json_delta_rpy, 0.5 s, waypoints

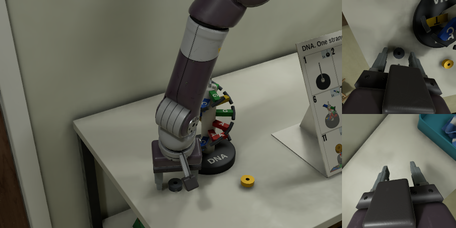R 276 -558 1005, 46 -37 -80, -63 -78 0, 60. L 244 526 823, 28 -14 -95, -44 -90 1, 60. Base. Camera -444 941 1522, 72 -43 -55, -52 -86 -1

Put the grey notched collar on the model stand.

{"right": {"position": {"x": 0.5, "y": -0.7, "z": -0.5}}, "left": {"position": {"x": 0.9, "y": -0.6, "z": -3.1}, "rotation": {"roll": 0.1, "pitch": -0.1, "yaw": 0.1}, "grip": 0.21}}
